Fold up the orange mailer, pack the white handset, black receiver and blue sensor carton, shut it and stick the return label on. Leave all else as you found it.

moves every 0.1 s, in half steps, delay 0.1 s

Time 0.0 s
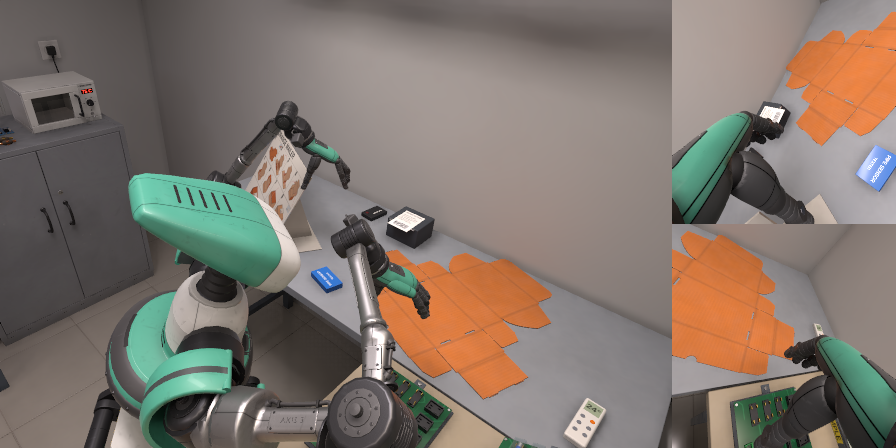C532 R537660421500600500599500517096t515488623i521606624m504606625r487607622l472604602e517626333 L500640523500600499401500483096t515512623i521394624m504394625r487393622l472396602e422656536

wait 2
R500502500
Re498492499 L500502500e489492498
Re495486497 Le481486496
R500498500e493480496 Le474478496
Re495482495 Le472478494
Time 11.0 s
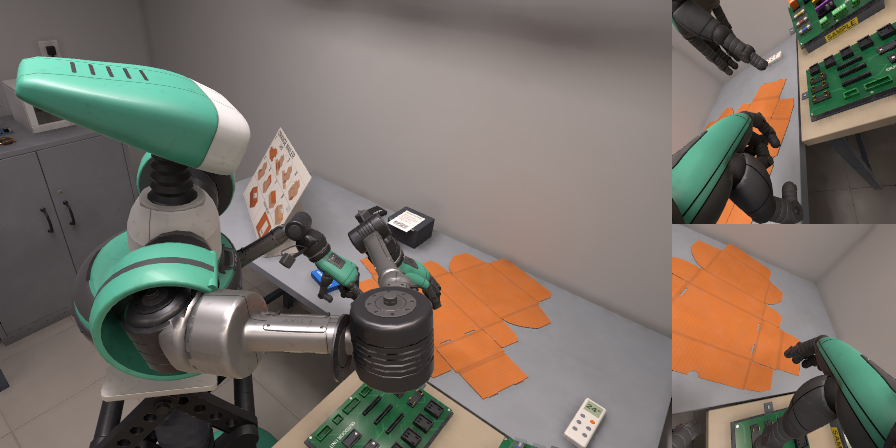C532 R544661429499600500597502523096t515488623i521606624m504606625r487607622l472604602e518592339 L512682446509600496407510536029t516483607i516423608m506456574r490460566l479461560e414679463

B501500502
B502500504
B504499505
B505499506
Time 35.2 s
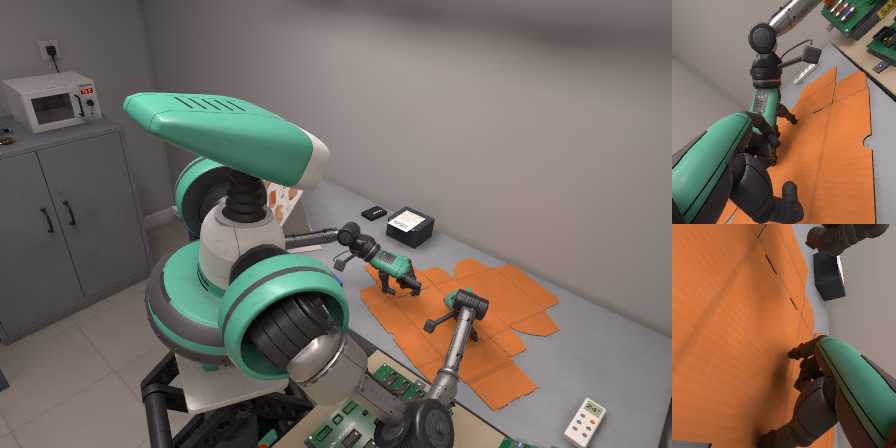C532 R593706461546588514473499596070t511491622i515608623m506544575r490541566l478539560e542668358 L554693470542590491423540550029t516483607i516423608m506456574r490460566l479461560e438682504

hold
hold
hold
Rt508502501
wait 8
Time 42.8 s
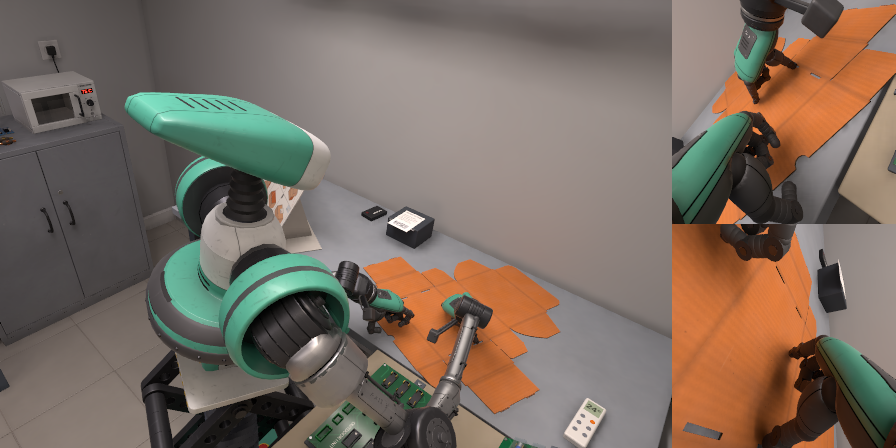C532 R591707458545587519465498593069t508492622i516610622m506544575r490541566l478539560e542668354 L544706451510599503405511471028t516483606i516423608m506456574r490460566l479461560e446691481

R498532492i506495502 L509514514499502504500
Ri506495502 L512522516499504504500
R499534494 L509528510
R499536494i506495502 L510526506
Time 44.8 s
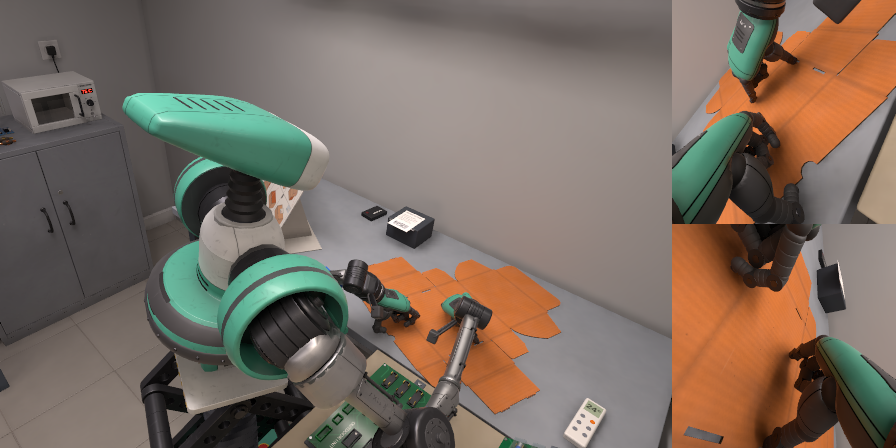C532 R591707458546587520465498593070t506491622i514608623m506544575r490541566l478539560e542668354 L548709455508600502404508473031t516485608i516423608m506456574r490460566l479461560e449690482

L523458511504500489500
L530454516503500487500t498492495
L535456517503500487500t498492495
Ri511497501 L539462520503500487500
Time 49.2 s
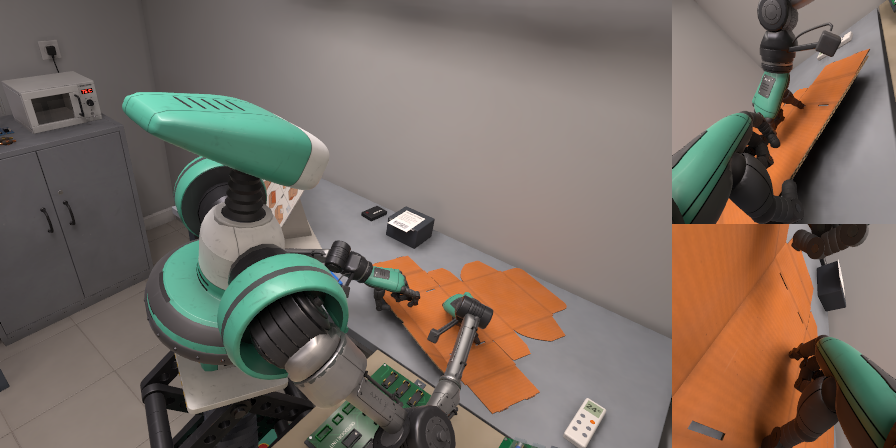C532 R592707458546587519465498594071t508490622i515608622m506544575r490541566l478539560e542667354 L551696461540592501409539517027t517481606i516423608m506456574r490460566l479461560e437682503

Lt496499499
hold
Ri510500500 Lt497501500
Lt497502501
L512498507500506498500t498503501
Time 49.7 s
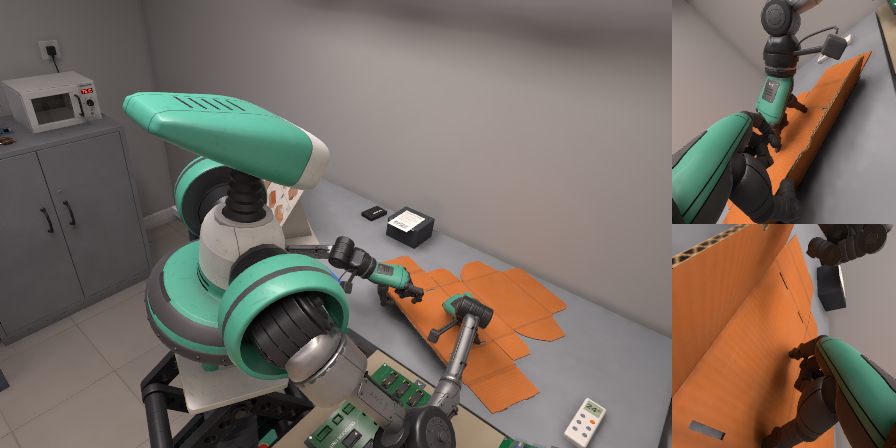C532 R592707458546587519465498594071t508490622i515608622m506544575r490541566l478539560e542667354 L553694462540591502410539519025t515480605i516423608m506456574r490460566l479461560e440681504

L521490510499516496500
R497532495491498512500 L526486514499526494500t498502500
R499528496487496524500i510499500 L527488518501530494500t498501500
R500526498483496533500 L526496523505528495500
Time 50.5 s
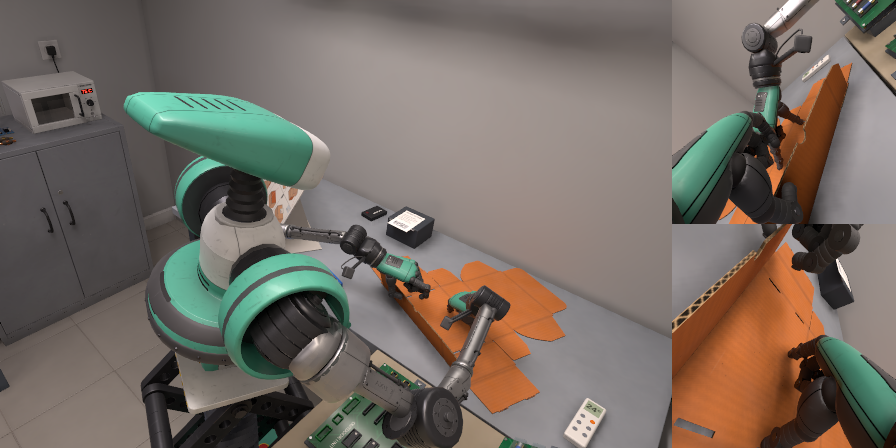C532 R592706458525596511465498594071t509490621i517608623m506544575r490541566l478539560e546664363 L559692466542590494420541544029t515484607i516423608m506456574r490460566l479461560e446671518

R499522496482498537500 L555508532496520493500
R497522497487498532500i506500500 L558516530496514491500e538478512
L560528529
R492522494496498507500i505500500 L549526524
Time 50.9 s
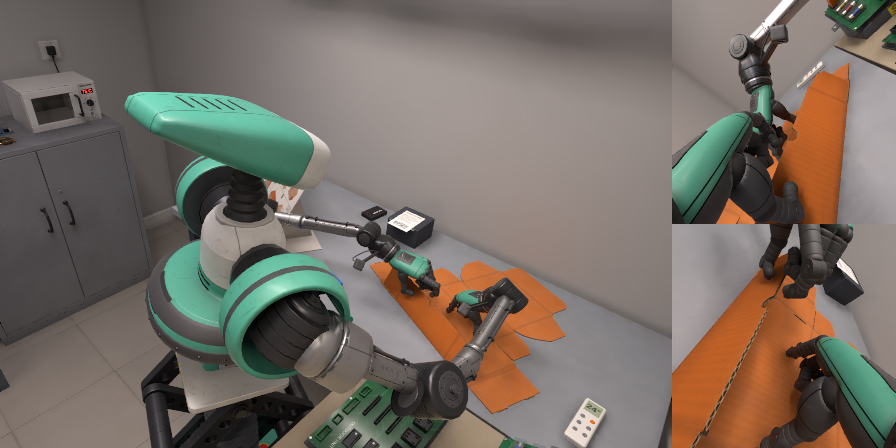C532 R593706458504600502465499594072t509489621i520608623m506544575r490541566l478539560e549659373 L568695472544589486428544554029t517483607i516423608m506456574r490460566l479461560e454665522

Ri504501499 L527518512
R494524493499498496500i503501499 L498504499t496499500
R495524495505500485500i502501499 L466484487500504500500t495500500
R492526494509500475500i501501499 L439478484500504502500
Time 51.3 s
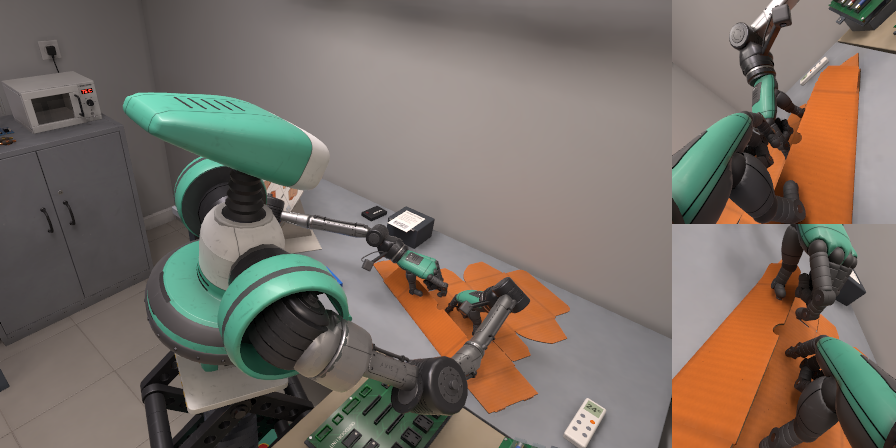C532 R592706458503600502464499593072t510488621i521607623m506544575r490541566l478539560e549659373 L573696474544588486429544554028t517483607i516423608m506456574r490460566l479461560e457664522

R489526490509500469500i500501499 L420484490503502505500t498501500
R492528492509500467500i499501499 L431498496504500507500
R492528492509500467500i499501499 L463504498503500505500t500501500
R494530493509502469500t506503501i499500499
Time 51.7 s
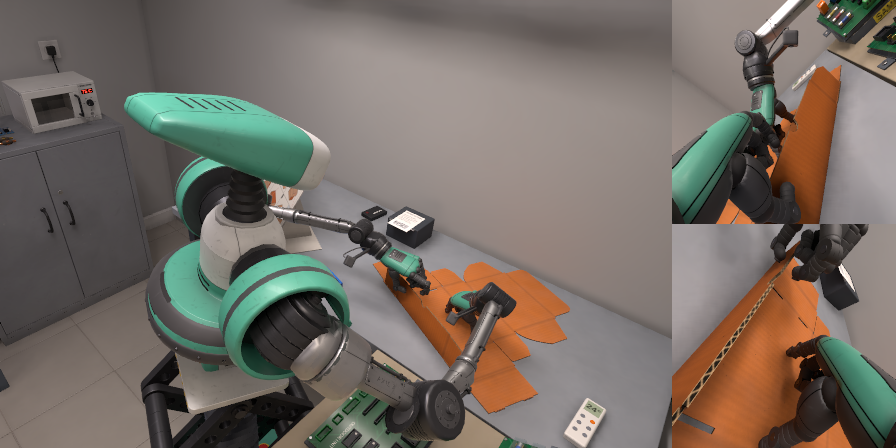C532 R592706458523597510464499593072t511489621i519609623m506544575r490541566l478539560e546664363 L560693472542590487428542556028t513483607i516423608m506456574r490460566l479461560e447661526

R496530493509502469500t503503501i498500499 L504502501500500502500t502501500
R497530495505502476500t508503501i498500499 L504500501
R499528496501502485500i498499500 Lt502500500
Rt506503502
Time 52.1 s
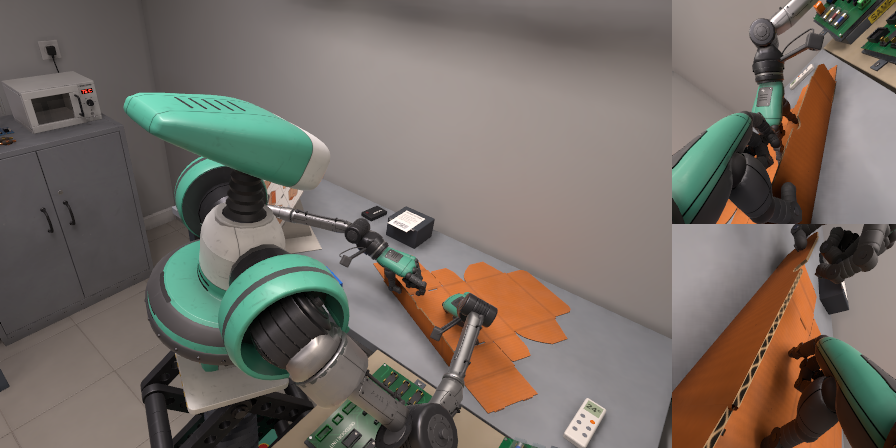C532 R591707457542589518463498593072t508489621i515609622m506544575r490541566l478539560e542667355 L558693472541590488428540556029t515484607i516423608m506456574r490460566l479461560e446661526

Rt508503502
hold
Rt510503501i501499500
Ri502498500 Le494522483
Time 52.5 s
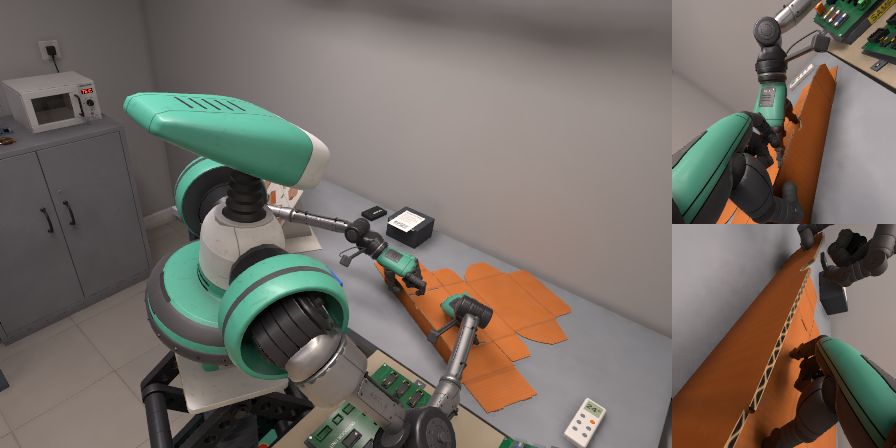C532 R591707457545587519463499593072t508489622i514609622m506544575r490541566l478539560e542668354 L558693472541590488428540556029t516484607i516423608m506456574r490460566l479461560e446661526

Le489546463
R505524497t508503501 Le488562447
Ri503498501 Le490564441
Rt510503502 Le493564434
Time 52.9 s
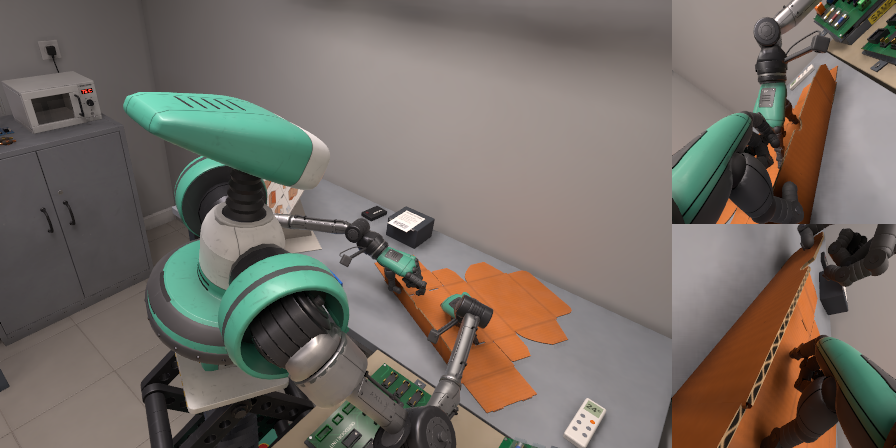C532 R591707458545587519463499593072t509489621i514609622m506544575r490541566l478539560e542667354 L558693472541590488428540556029t516484607i516423608m506456574r490460566l479461560e445668520

L504502501500500500500e497562425
Ri503497501 Le499558418
Rt509503501 Le504554413
Ri503497501 L505502503e509548407
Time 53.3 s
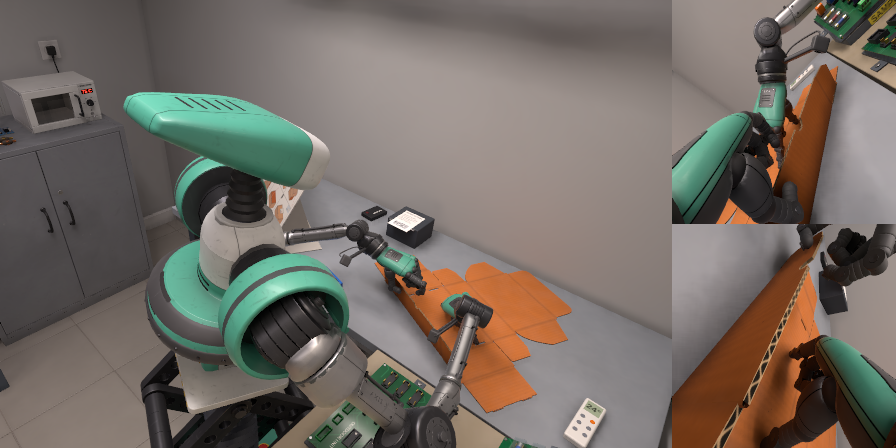C532 R591707458545587519463499593072t509489622i514609622m506544575r490541566l478539560e542667354 L558693472541590487428541556029t516483607i516423608m506456574r490460566l479461560e444680506

Rt509503501 Le514542402
Le519534399
Ri503497501 Le520524409
hold
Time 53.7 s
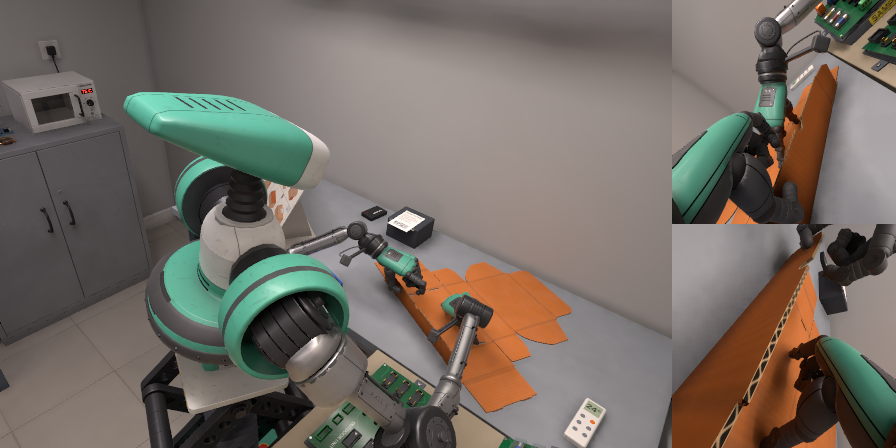C532 R591707458545587519463499593072t509489621i515608622m506544575r490541566l478539560e542667354 L558694472541590487428541556029t516483607i516423608m506456574r490460566l479461560e446689487

hold
Ri503497501 Lt499499500
L502500501
hold
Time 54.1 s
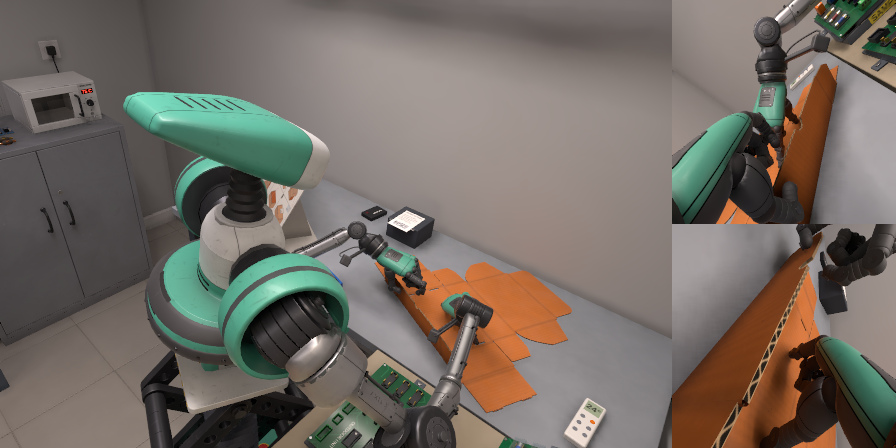C532 R591707458545587519463499593072t509489621i515608622m506544575r490541566l478539560e542667354 L558694472541590488428540556029t516483607i516423608m506456574r490460566l479461560e448690480

hold
R503528495 L504502501
R498530492i504497501
R492530483495500503500i504497501 L501502496
R488530476495498503500i504496501 L496502491e489500505
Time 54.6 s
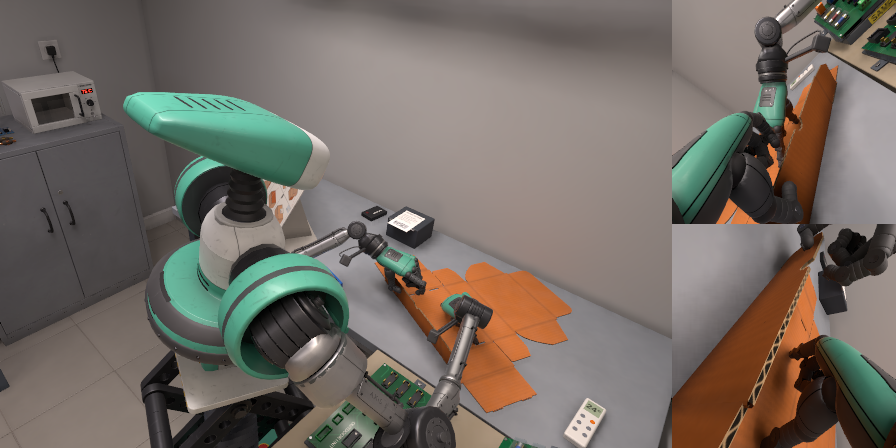C532 R591707457545587519463498593072t508489621i514608622m506544575r490541566l478539560e542667354 L558693472541590488428540556028t516483607i516423608m506456574r490460566l479461560e448690481

R485528471 L492500485t500500499e484500510
R483528471495498503500 L490500484e483498514
R486528477i506496502 L490502484e483498514
R489526480495496503500i507496502 L492502485t500501500e485498514
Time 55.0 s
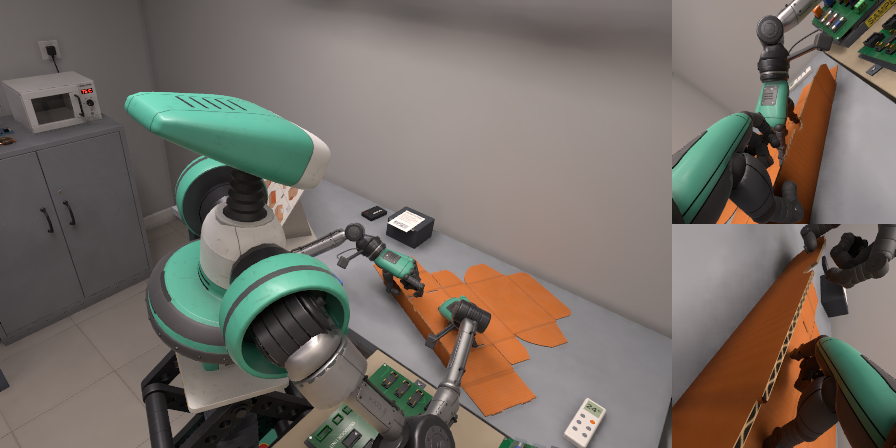C532 R588707454545587520462499592070t507490622i513608622m506544575r490541566l478539560e540667350 L556693469541590488428540556028t516482606i516423608m506456574r490460566l479461560e445690482

Ri508496502 L496502491e490500511
hold
Ri509496502
hold
Ri509497502 L502500501
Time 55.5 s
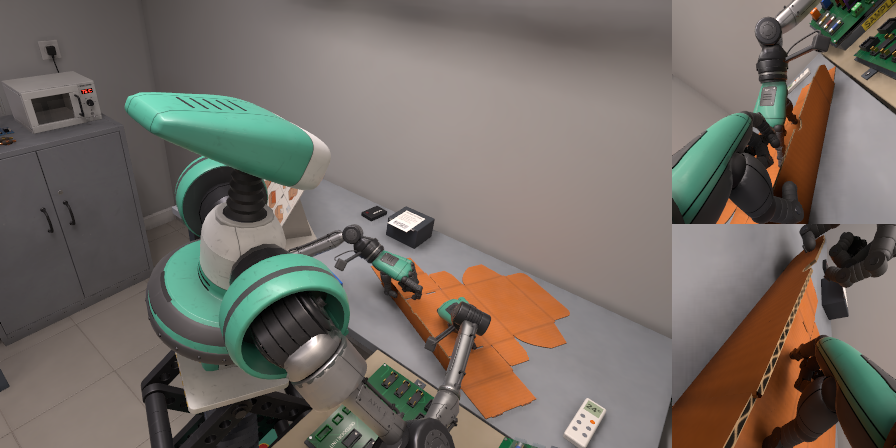C532 R588707453545587521461498592070t507490622i513608622m506544575r490541566l478539560e540667348 L555694467541590488428540556029t516483607i516423608m506456574r490460566l479461560e443690484

hold
Ri509497502
Ri509496502 L502500501
Ri509496502 Lt499500500
hold
Ri510496502 L502500501
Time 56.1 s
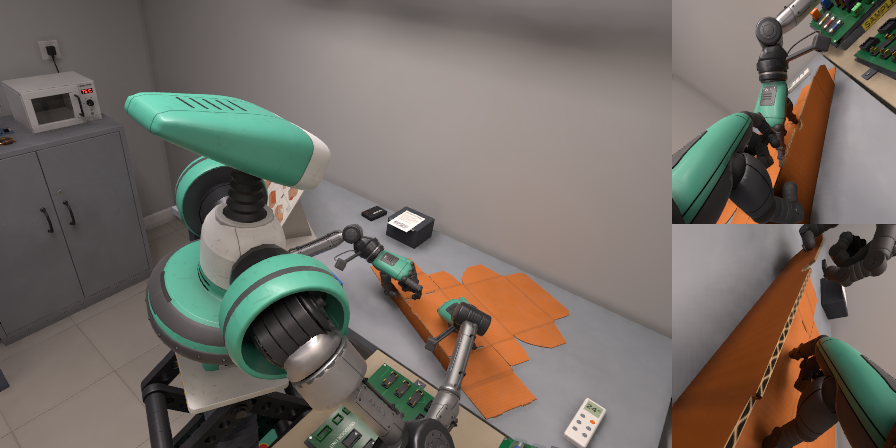C532 R588707453545587521461498592070t507491622i514608623m506544575r490541566l478539560e540667348 L555693467541590488428540556029t516483607i516423608m506456574r490460566l479461560e443690484

hold
hold
R496530493493500504500
R498536492 L506506515503502512500
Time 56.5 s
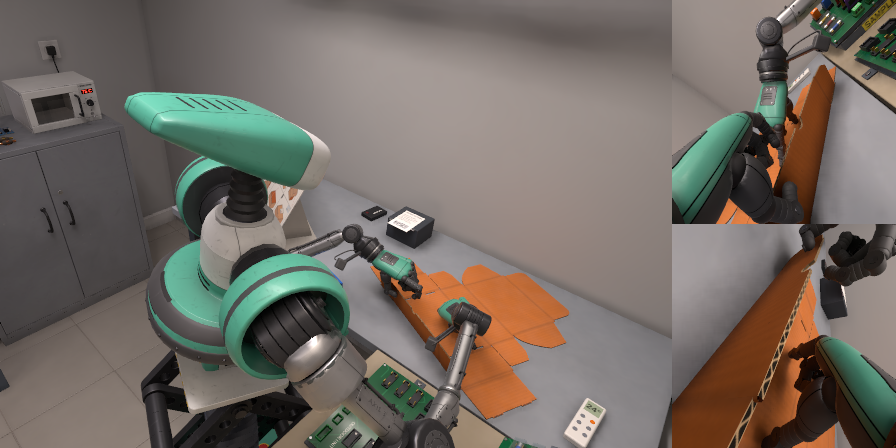C532 R588707453545587521461498592070t508490622i515608623m506544575r490541566l478539560e540667348 L555693468541590488428540556029t516483607i516423608m506456574r490460566l479461560e443690484

R501548494 L510518543507506529500
R501554494 L503524567510516543500
R503554493 L489524576508528543500
R503554493 L483516566508540533500
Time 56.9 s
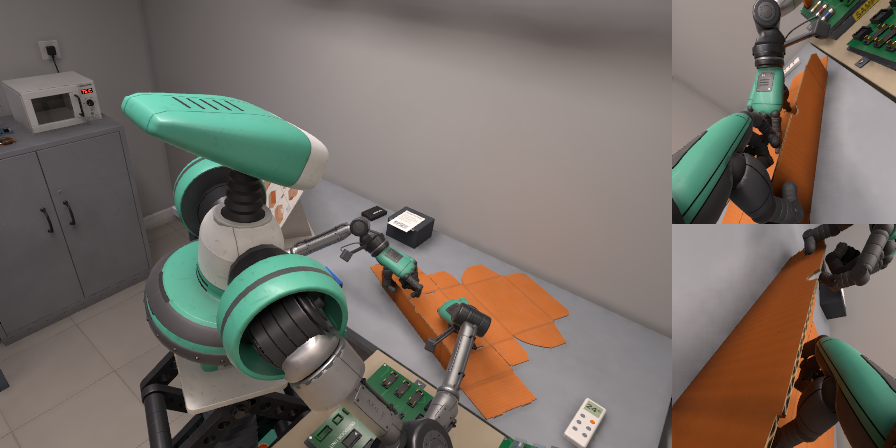C532 R588707453545587522461497592071t507490622i515608623m506544575r490541566l478539560e540668348 L554696474526596490425526561029t516483607i516423608m506456574r490460566l479461560e450687491

L488510544507548519500
L499506523504554507500
L511504512500556502500
L522504507498556500500
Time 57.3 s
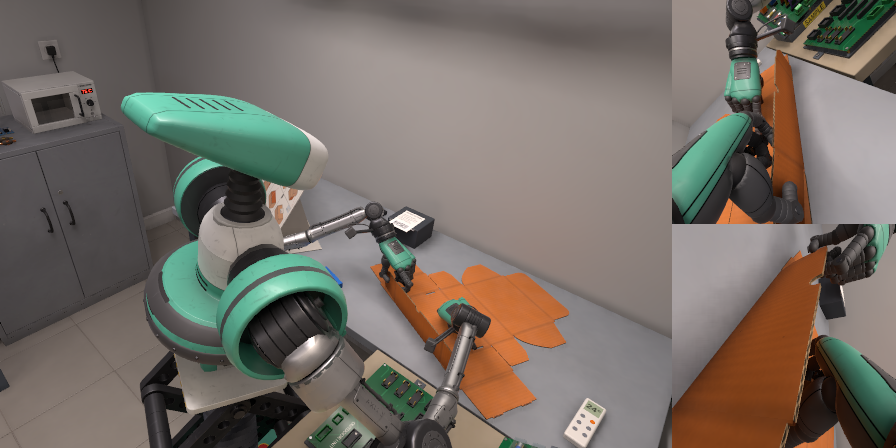C532 R587707453545587522461497592071t507490621i515608623m506544575r490541566l478539560e540668348 L550698484508599490444513582029t516483607i516423608m506456574r490460566l479461560e459680502

L530502503498556500500
L539500501489540496500t499500500
L549496497471510492500
Ri509497501 L551492490460482489500
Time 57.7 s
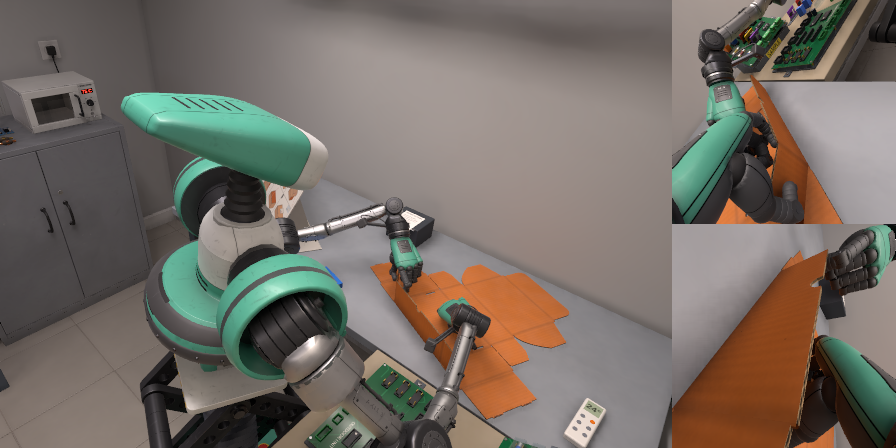C532 R588707453545587522461497592071t507490621i515608623m506544575r490541566l478539560e540668348 L554698484504599485476515596029t517483607i516423608m506456574r490460566l479461560e472673504

L547492483458468487500
L539494474462464486500
L533496468463460484500e455540467
L524498462472458486500t499499499e442544464
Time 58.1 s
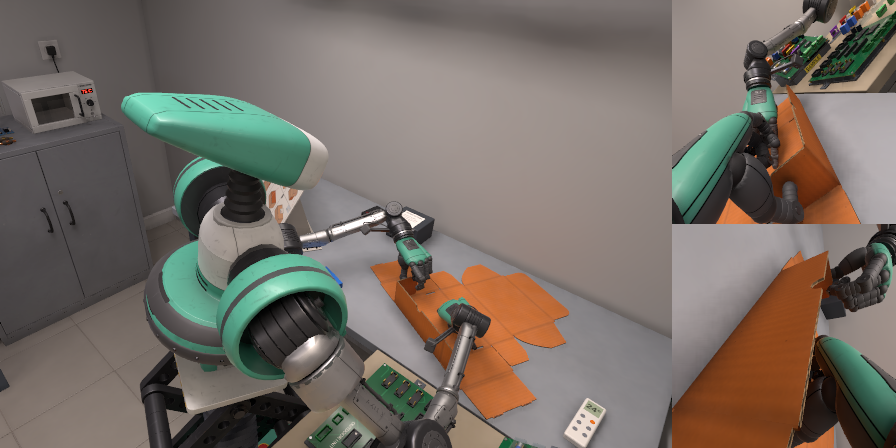C532 R587707453545587522461497592071t507490621i515608623m506544575r490541566l478539560e540668348 L562695480518591462463542583029t516483607i516423608m506456574r490460566l479461560e472677498

Ri510497501 L514502454482456492500e434542462
L502504448491460496500e427536470
L489504445498466499500e425528478
L484504457500476500500
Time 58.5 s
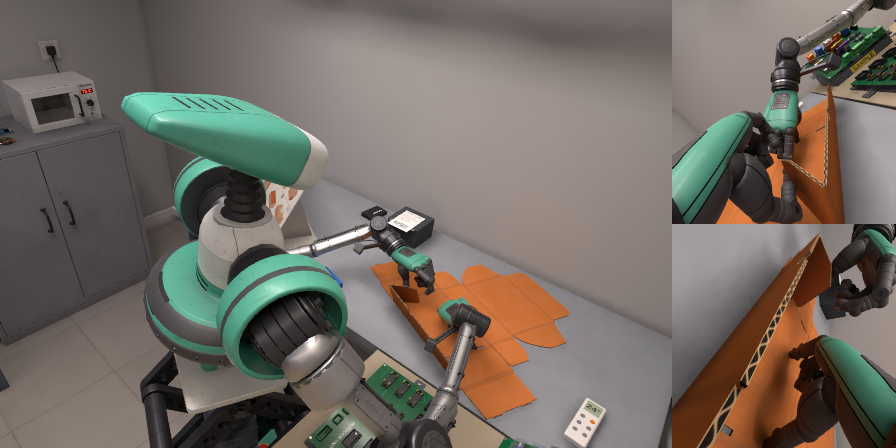C532 R588707453545587522461497592071t507490621i515608623m506544575r490541566l478539560e540668348 L565694470536583458446556563028t515482606i516423608m506456574r490460566l479461560e459685492

L493504477t500501500
L508496508503500503500t501501500
L521480536513508511500
L518460551524510515500
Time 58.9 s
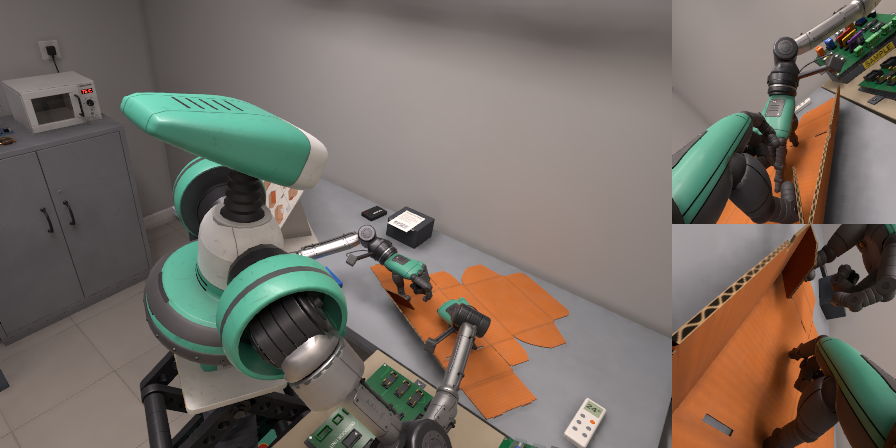C532 R587707453545587522461497592071t506490621i515608623m506544575r490541566l478539560e540668348 L563694465540583462440555558028t515482606i516423608m506456574r490460566l479461560e452687490

L505446548530508514500t501501500
L508450553529504512500
L534472574527502508500
L559492593522500507500
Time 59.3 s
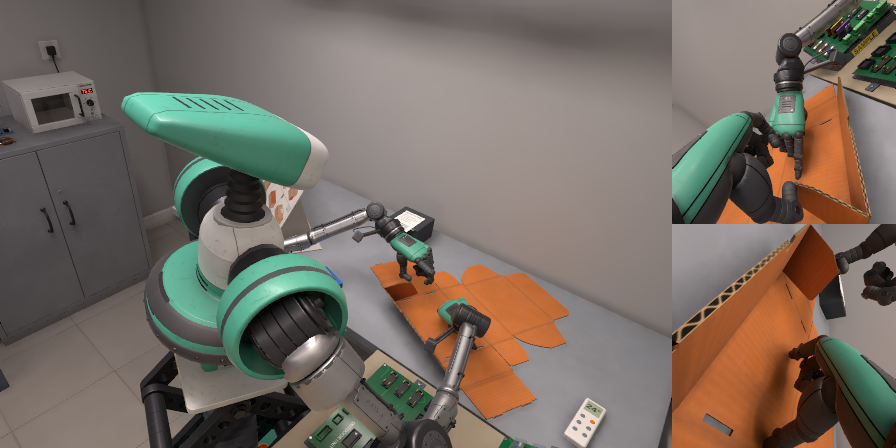C532 R587707453545587522461497592071t506490621i515608623m506544575r490541566l478539560e540668348 L563684475531592476439539569029t516483607i516423608m506456574r490460566l479461560e461680501

L569502601522498505500
L570510599522496505500
Ri511497501 L571524594521496503500
L575544583519498502500
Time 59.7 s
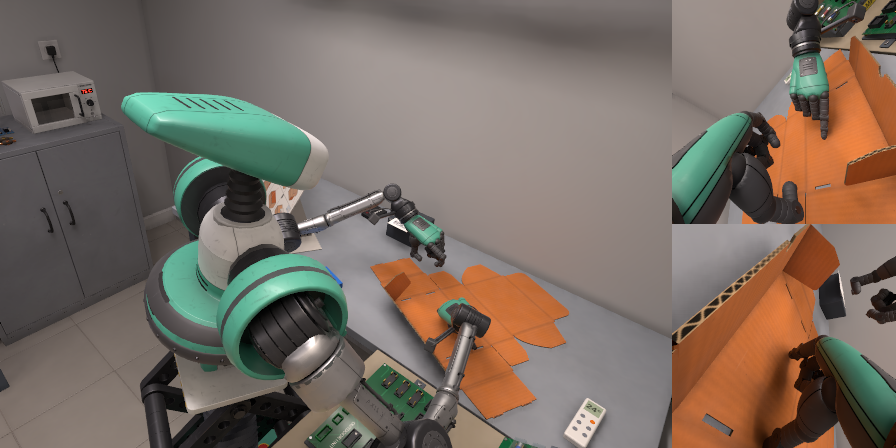C532 R587707453545587522461497592071t507490621i515608623m506544575r490541566l478539560e540668348 L574683494528596491437525574029t516483607i516423608m506456574r490460566l479461560e472670507

L577564572516498498500
L566584554512498497500
L549604536510498498500
L531598519
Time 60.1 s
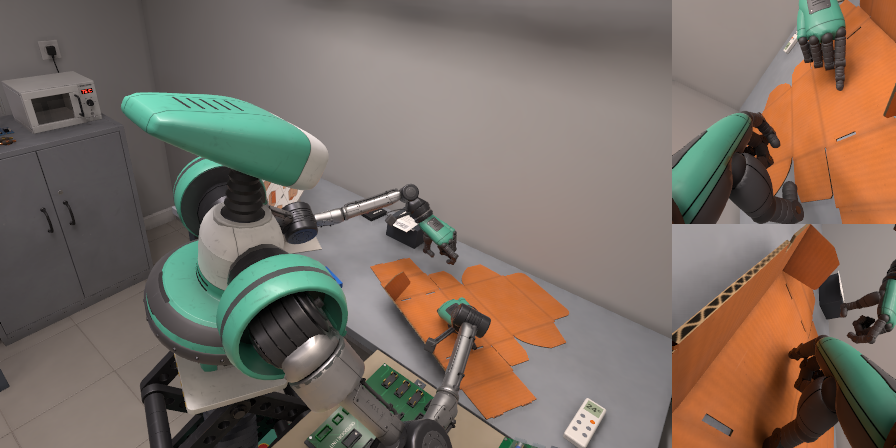C532 R588707453545587522461497592071t507490621i515608623m506544575r490541566l478539560e540668348 L587693509528596502436517575029t516483607i516423608m506456574r490460566l479461560e483662507

Ri511498501 L516570508
L509542502
L507532503
L506526501
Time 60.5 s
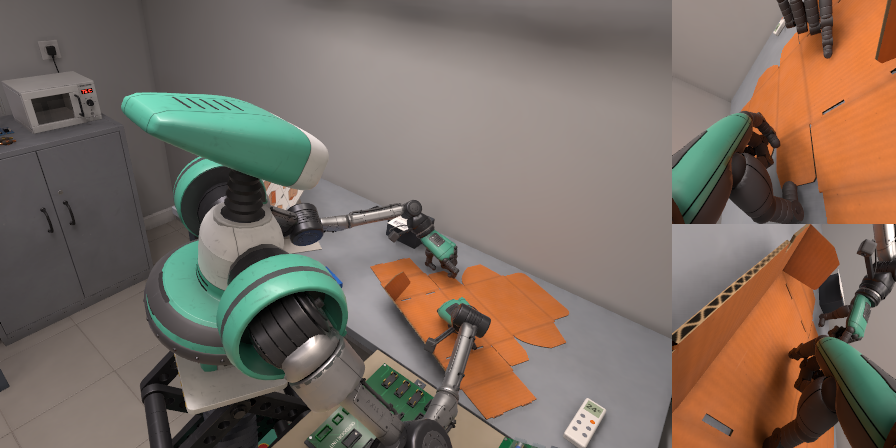C532 R588707453545587522461497592071t507490621i515608623m506544575r490541566l478539560e540668348 L590707512528596505436515575029t516483607i516423608m506456574r490460566l479461560e486662504

hold
L506510501
hold
hold
L511508493
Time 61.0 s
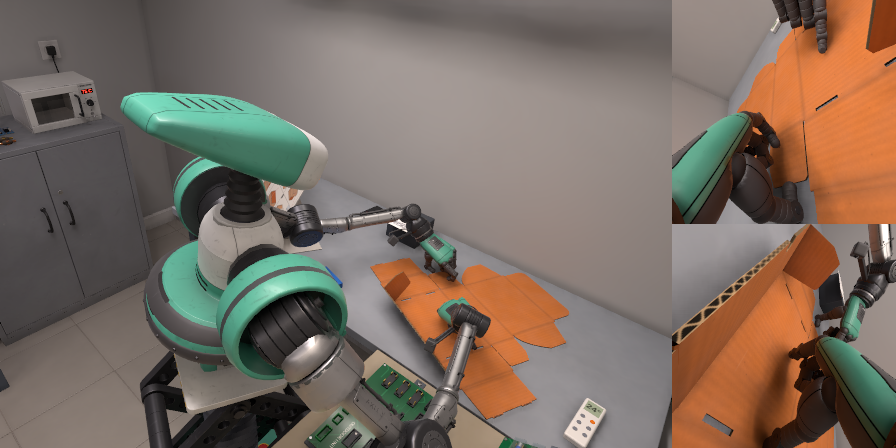C532 R588707453545587522461497592071t507490621i515608623m506544575r490541566l478539560e540668348 L590709512528596505436515575029t516483607i516423608m506456574r490460566l479461560e486662503

L513508487
L516508480t500499500
L517508476
hold
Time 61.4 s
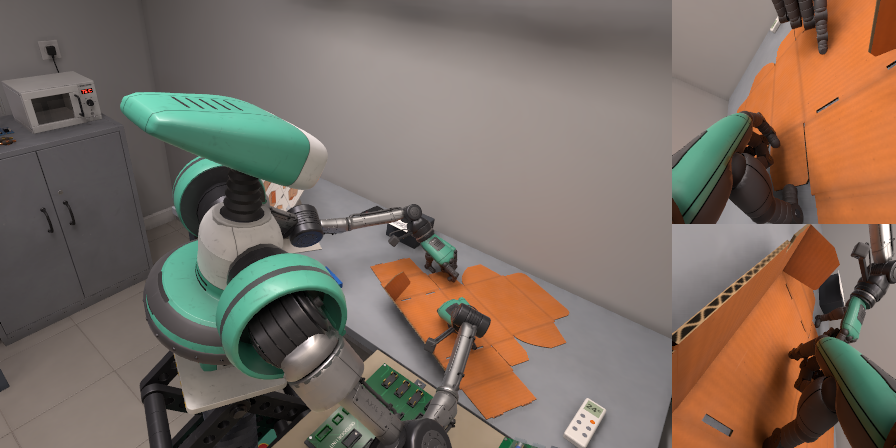C532 R587707453545586522461497592071t507489621i515607623m506544575r490541566l478539560e540668348 L590709511528596506436515575032t515486608i516423608m506456574r490460566l479461560e486662503

Lt502495498
L515502484493502497500
L514494482490504494500t503493497
L514484480488506491500t504492497
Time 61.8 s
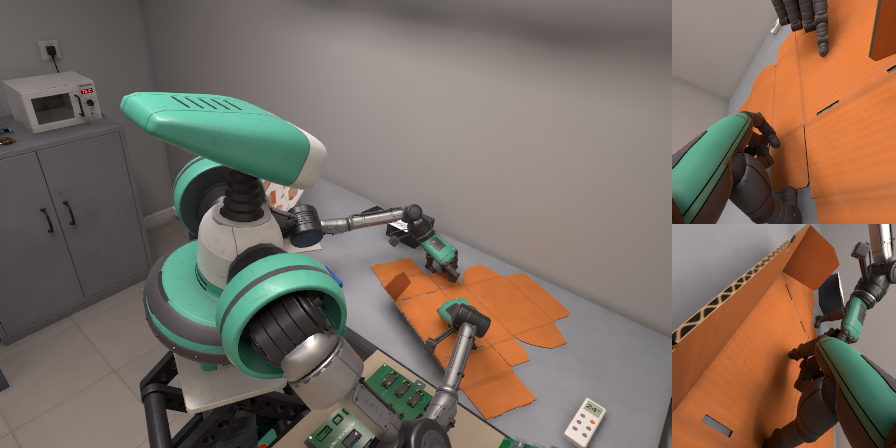C532 R588707453545586522461496592072t507489621i515607623m506544575r490541566l478539560e540668348 L591709510529596504436516575033t514487609i516423608m506456574r490460566l479461560e487662503

Ri512500500 L511474479488506491500t505492496
L514466472490506494500t505491495
L517462465493506497500t505490494
Ri512501500 L521464456496506499500t506491494
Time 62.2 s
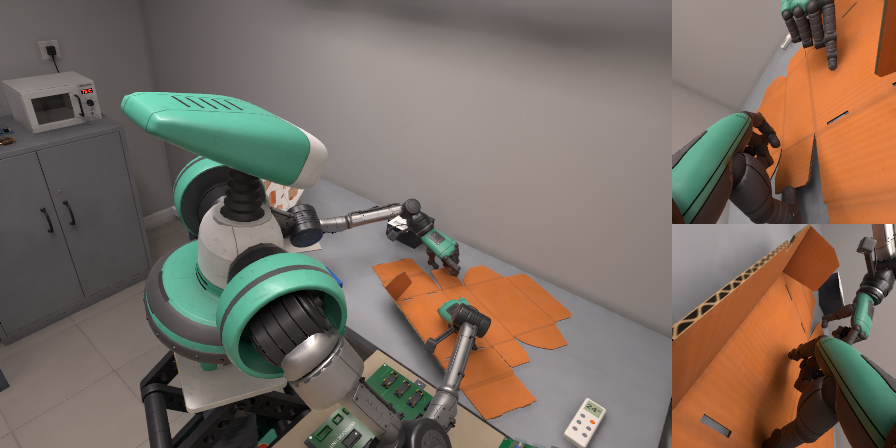C532 R588707453545586522462496592073t508487621i515606623m506544575r490541566l478539560e540668348 L591702509534594498440523577031t513485608i516423608m506456574r490460566l479461560e486663503

L522470452497506503500t507493495
Ri513502499 L525484449502504508500t507497497
L525496451509502510500t507501499
L528508454512502506500t505505501
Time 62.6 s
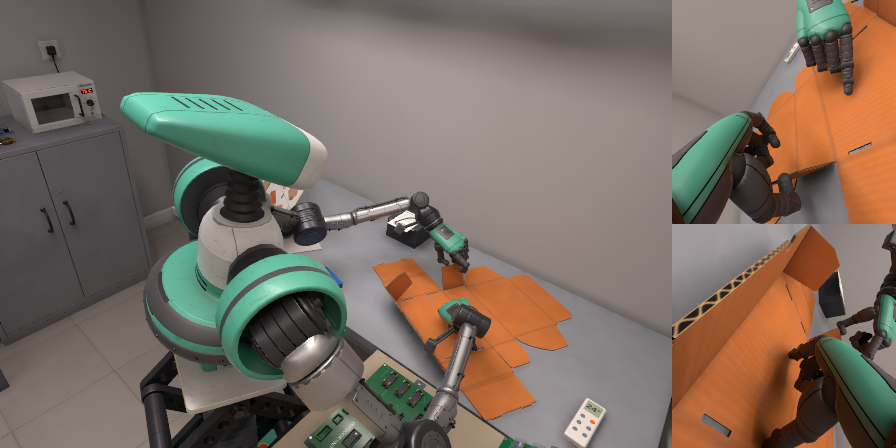C532 R588707453545586522462497592072t507488621i515607623m506544575r490541566l478539560e540668348 L595693501533594498443522579020t517474602i516423608m506456574r490460566l479461560e489660502

L531518456508506500500t504506502
Ri513501500 L532526453501506498500t503508503
L534534451495504497500t501509503
L534544451t500510503
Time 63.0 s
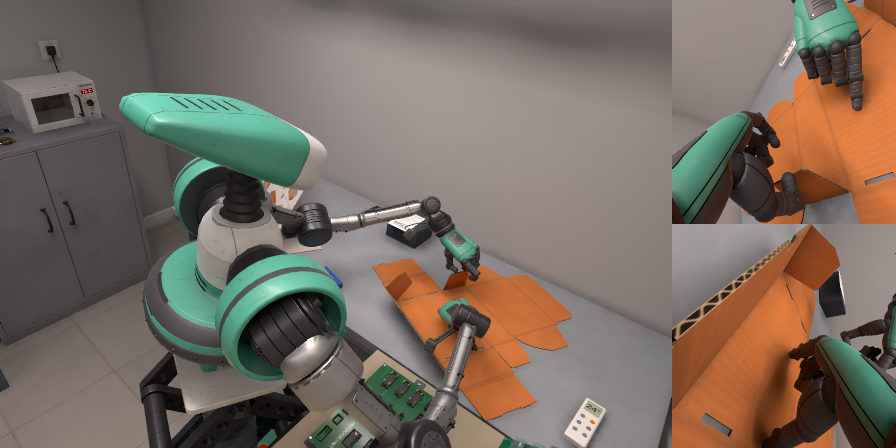C532 R588707453546586521462497593072t507489621i515608623m506544575r490541566l478539560e540668348 L599693491533595501446518582024t520478604i516423608m506456574r490460566l479461560e493658499

L536536451t499506501
L530540454500500498500t498504500
L526544463t497503500
Ri513502500 L520534479t497501499
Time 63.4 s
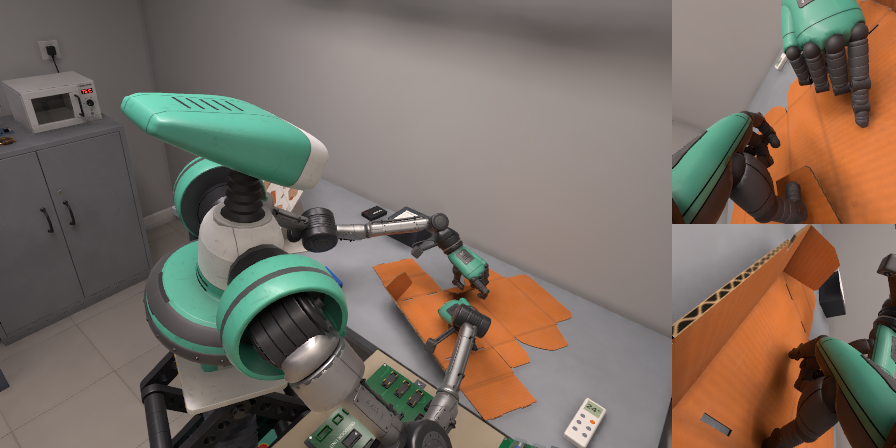C532 R588707453545586521462497593072t508489621i515608623m506544575r490541566l478539560e540668348 L604701482534594500446520582031t519485607i516423608m506456574r490460566l479461560e497658492

L512512497t497501499
L497470523t498500499
L482434545t498500499
Ri514500500 L469418561499500502500
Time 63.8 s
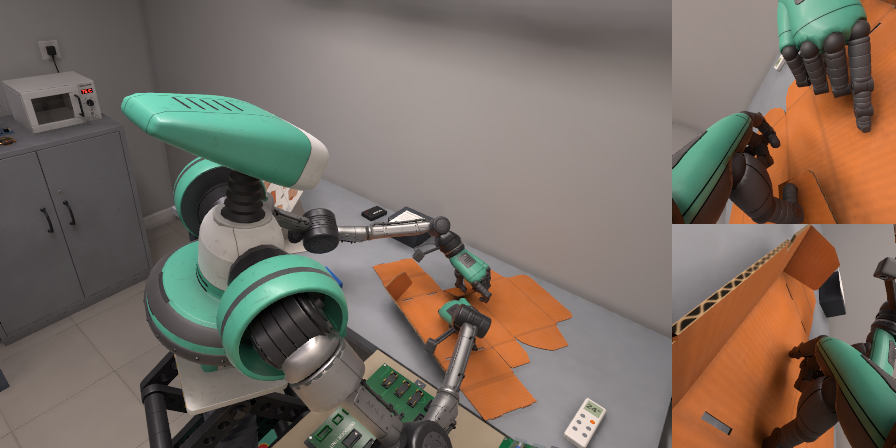C532 R588707452545587521462497593072t508489621i515609622m506544575r490541566l478539560e540668348 L604699482535594500446520582031t516485607i516423608m506456574r490460566l479461560e497658491

L458428565496498507500t500499499
Ri513499500 L447454574490496519500
L440480584484492528500t501499500
L435498591482490535500
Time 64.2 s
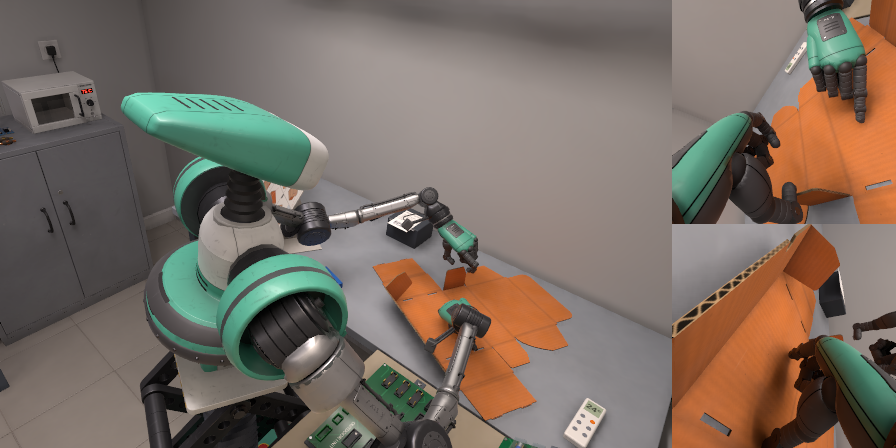C532 R588707453545586521462497593072t508489621i515608623m506544575r490541566l478539560e540668348 L594685495528596497443519580029t515483607i516423608m506456574r490460566l479461560e492659500

L437506589482490535500
L460506559489494523500
L487506526
hold
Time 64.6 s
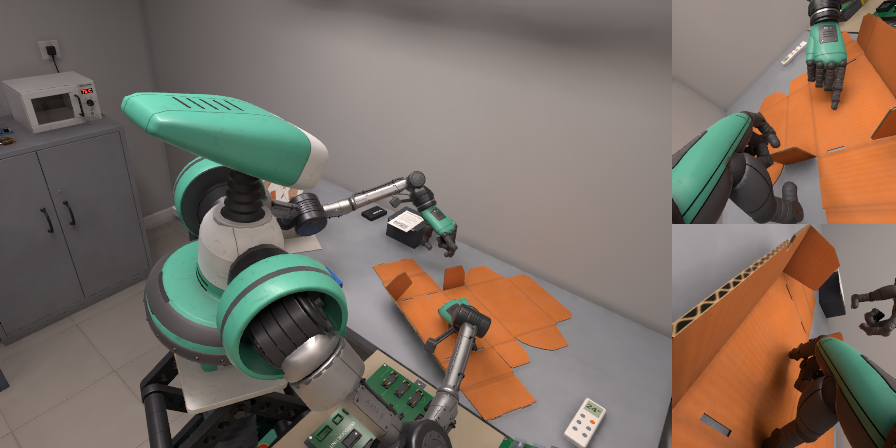C532 R588707453545586522462497592072t508488621i515607623m506544575r490541566l478539560e540668348 L582685508511599488436516575029t516483607i516423608m506456574r490460566l479461560e488656508

Ri514501500
hold
L507506504
hold
L501510506498502500500
L488520509498504499500e485520497
